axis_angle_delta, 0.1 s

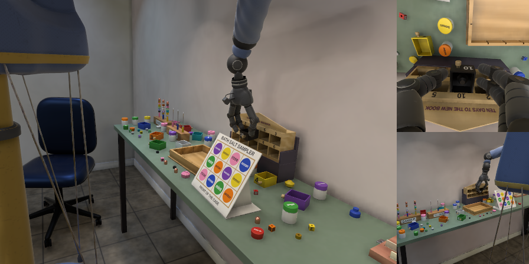R 549 -612 178, 22 -11 -97, 46 89 1, 59, tips 0 -41 177, 15 40 178, -15 40 178. Base. Camera -453 -1041 442, 81 53 -26, 55 -83 4

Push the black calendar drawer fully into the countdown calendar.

position: -3.3 1.6 0.0; rotation: 0.76 0.52 -0.39 0.1; gripper: 5.9; thumb: 0.0 0.0 0.0; index: 0.0 0.0 0.0; middle: 0.0 -0.1 0.0
